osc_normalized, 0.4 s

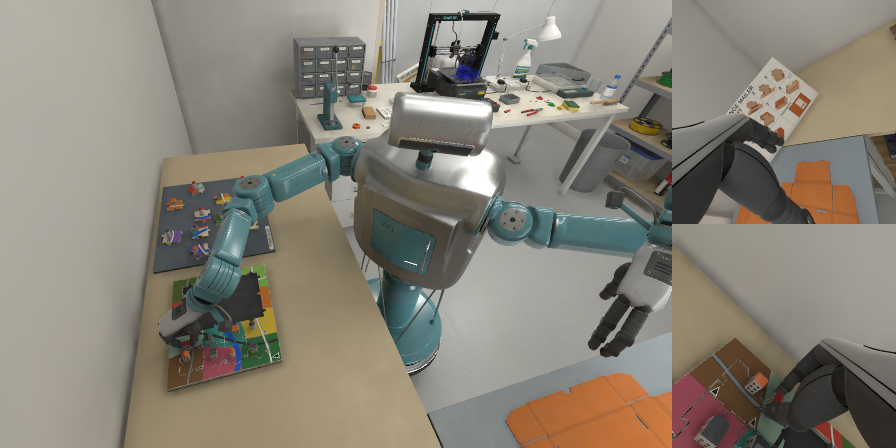R 734 -254 832, 1 -2 -100, 79 -61 2, 1, tips 15 35 125, 16 58 126, 7 44 64. L 360 421 1127, 0 0 -100, -100 0 0, 96, tips 15 12 123, 21 -106 124, 4 -106 125. Base. Camera 863 223 1578, -62 -40 -68, -58 81 5

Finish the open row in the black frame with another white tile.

[0.001, 0.000, -0.007, 0.000, 0.000, 0.000, 0.86, -0.007, -0.074, 0.015, -0.012, 0.075, 0.016, 0.000, 0.000, 0.000, 0.000, 0.000, 0.000, 0.000, 0.000, 0.000, -1.00, 0.000, 0.000, 0.000, 0.000, 0.000, 0.000, 0.000, 0.000, 0.000, 0.000, 0.000, 0.000]
